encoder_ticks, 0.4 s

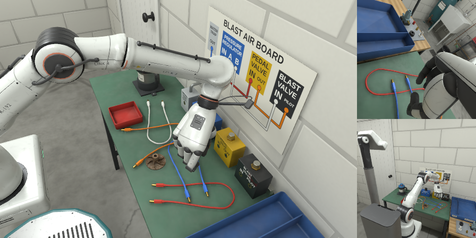R joints 9 48 64 -57 114 103, 656 -183 123, 8 7 -99, -84 -54 -10, 13, tips 24 42 155, 25 91 157, 9 62 105, -14 57 94, -30 56 85. Torso joints 513. Base. Camera 353 -635 796, 33 66 -67, 90 -44 1
2155,2592,2773,1399,3343,3224,13,24,42,155,25,91,157,9,62,105,-14,57,94,-30,56,85,513,0,0,2048

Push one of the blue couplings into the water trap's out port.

2129,2677,2695,1332,3408,3395,14,24,42,155,25,91,157,9,62,105,-15,57,94,-30,55,85,513,0,0,2048
